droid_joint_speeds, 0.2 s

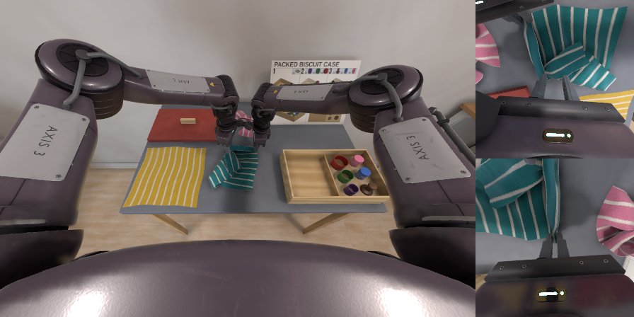R joints 96 10 -126 64 -56 21 60, 585 -84 38, 0 6 -100, 100 -1 0, 9. L joints 103 6 -126 73 -58 23 52, 553 38 80, -1 -4 -100, -95 30 0, 32. Torso joints 730. Base. Head 0 56. Camera 129 0 628, 55 0 -83, 0 -100 0

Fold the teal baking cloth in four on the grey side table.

[-0.01, 0.00, 0.00, -0.01, 0.00, 0.00, 0.00, 0.94, 0.21, 0.13, -0.18, 0.45, 0.23, 0.00, -0.33, 0.71, 0.003, 0.000, 0.000, 0.00, 0.00, 0.00]
